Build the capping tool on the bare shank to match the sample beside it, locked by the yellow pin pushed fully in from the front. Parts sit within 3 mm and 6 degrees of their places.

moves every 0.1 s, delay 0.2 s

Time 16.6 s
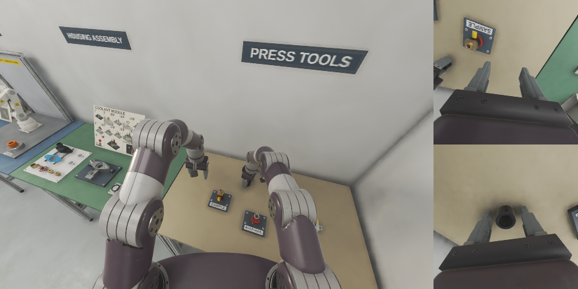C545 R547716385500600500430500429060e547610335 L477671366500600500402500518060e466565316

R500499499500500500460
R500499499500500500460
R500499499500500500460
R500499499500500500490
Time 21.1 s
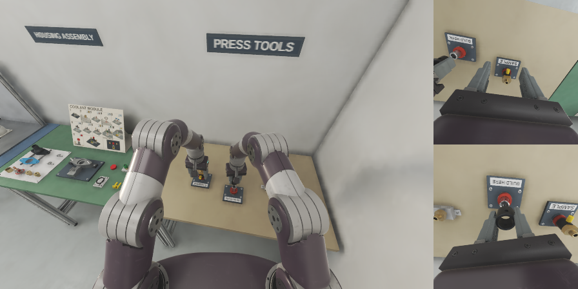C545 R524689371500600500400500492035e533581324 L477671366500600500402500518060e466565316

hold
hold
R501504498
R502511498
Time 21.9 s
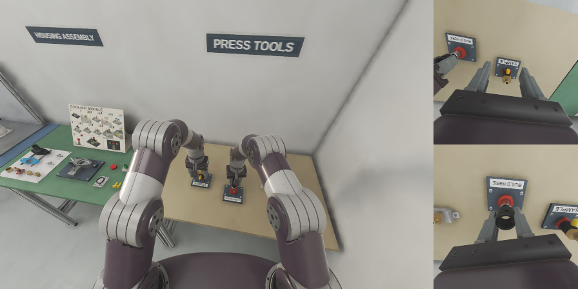C545 R524694371500600500400500492035e533584325 L477671366500600500402500518060e466565317

R500499498
hold
hold
R500502499501501500500
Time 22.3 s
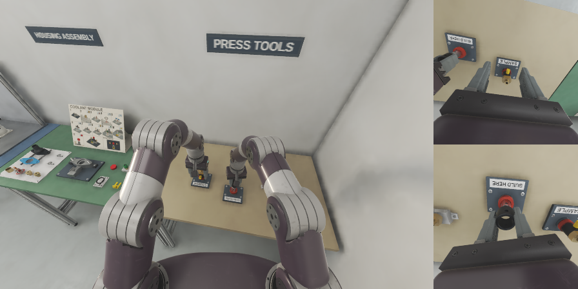C545 R525696371500600500400500492035e533585326 L477671366500600500402500518060e467565317

R500506499
R500508498
R500508499
R500511499
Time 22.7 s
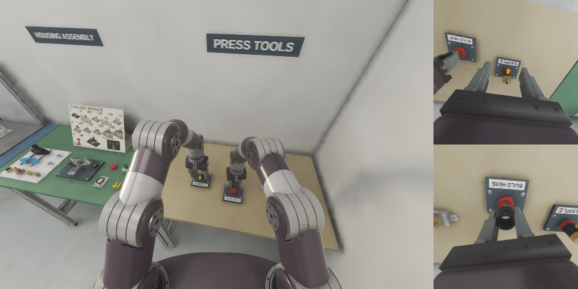C545 R525698371500600501400500493035e533586326 L477671366500600500402500518060e467565317

R500513499
R500514499
R500513499
R500511499
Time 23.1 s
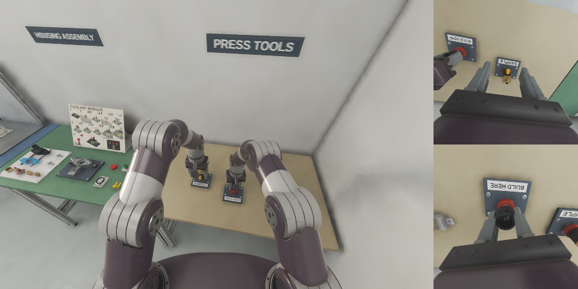C545 R525703371500600501400500493035e533590327 L477671366500600500402500518060e467565317

R500507499
R500503498
hold
R500499499
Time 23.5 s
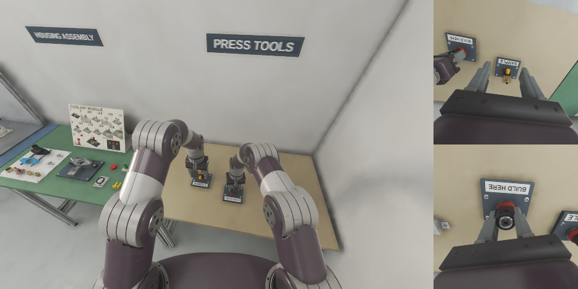C545 R525708370500600501400500493035e532594328 L477671366500600500402500518060e467565316

hold
R500500499500500500517
hold
hold
hold
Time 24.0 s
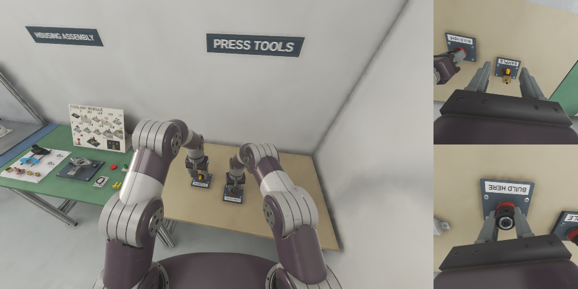C545 R525708370500600501400500493040e532594329 L477671366500600500402500518060e467565317

R500498499
R500492499
R500486499
R500478499
R503473499500501500500
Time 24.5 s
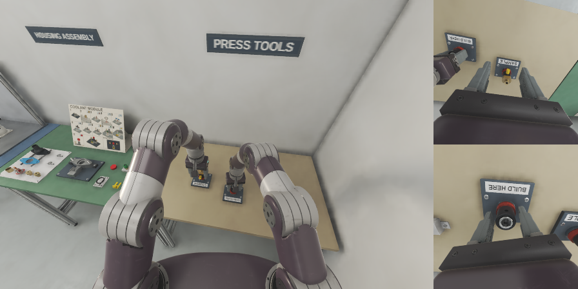C545 R525707370500600501400500493052e532594328 L477671366500600500402500518060e467565316

R517474501500506500500
R533479504500513500500
R546486505499517500500
R552491507499519500500
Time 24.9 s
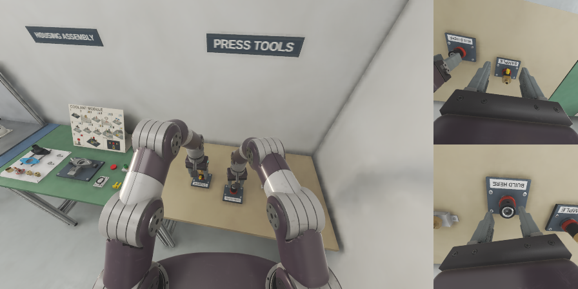C545 R529696371500600501400500499052e537584326 L478671366500600500402500518060e467565317

R555496507500519500500
R555499507500519500500
R555502506500520500500
R554505506500520499500
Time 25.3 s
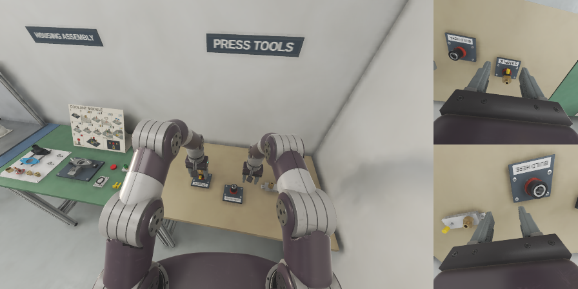C545 R551693374499600501403499526052e551584327 L477671366500600500402500518060e466565317

R550509506500518499500
R543511506500516499500
R530511504500511499500
R518508502500507499500
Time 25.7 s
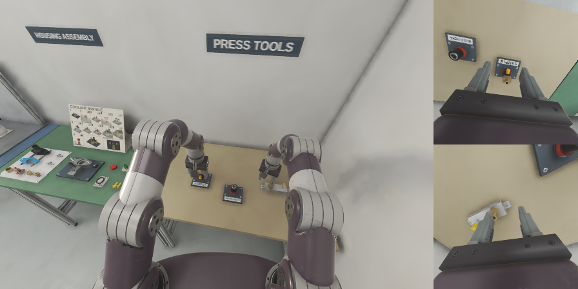C545 R570695377499600500412499548052e560589328 L477671366500600500402500518060e466565317

R508504500
hold
hold
hold
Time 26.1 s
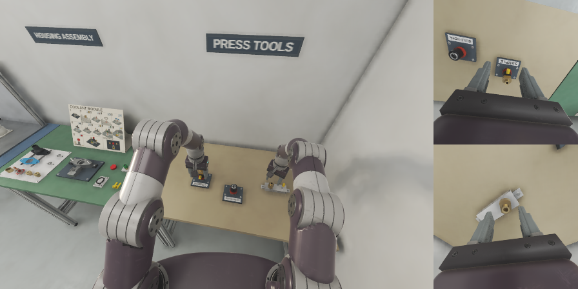C545 R579699378499600500419500558052e566594329 L477671366500600500402500518060e466565316

hold
hold
R499505499
R499511499
R499520499
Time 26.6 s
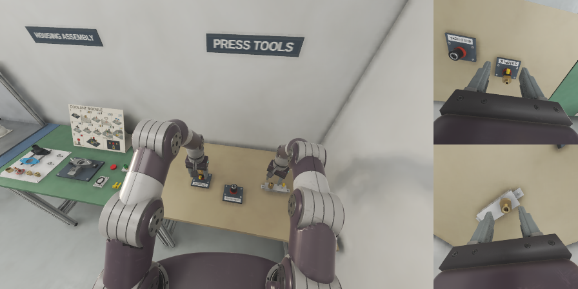C545 R579699378500600500419500558052e566594329 L477671366500600500402500518060e466565317

R499524500
R499522499
R500515499
R500509499
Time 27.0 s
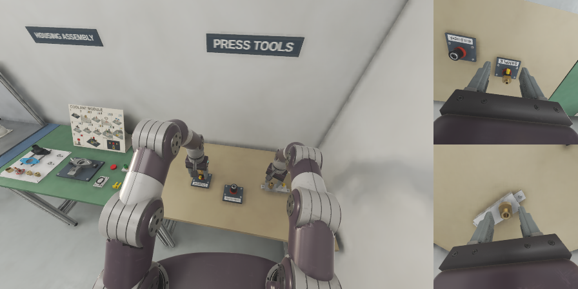C545 R579707378500600500419500558052e566600330 L477671366500600500402500518060e466565317

R499504499
hold
R499499499
R500499499500501500460
